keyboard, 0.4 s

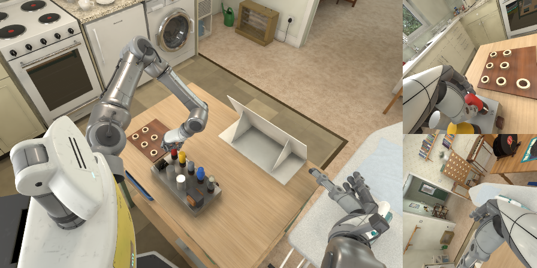R 304 512 315, -16 10 98, 89 44 10, 104, tips 9 -10 133, 25 112 135, 7 113 135, -11 113 131. L -116 995 752, 1 100 2, 100 -1 4, 21, tips 16 -32 133, 26 -69 135, 7 -70 135, -12 -46 60. Camera 1116, 1 76 64, 100 -1 0

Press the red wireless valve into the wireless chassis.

R> w2 L> r11 w1 x15
